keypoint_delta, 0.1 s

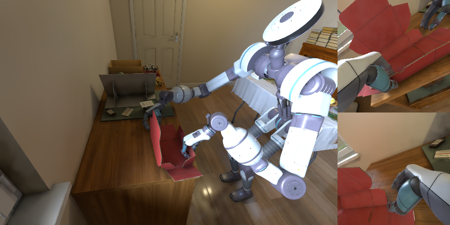R -78 684 838, 15 57 -80, -99 12 -10, 45, tips 22 25 153, 30 90 154, 6 91 154. L 144 692 625, -1 100 0, 97 1 25, 0, tips 21 -51 153, 30 -68 154, 6 -69 155. Base. Camera 726, 2 56 83, 100 -4 0

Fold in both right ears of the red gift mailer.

R500501500504498500495500499t500500500i500500500 L484507497526496504526500505t504469486i499519492m501511495 B500500500
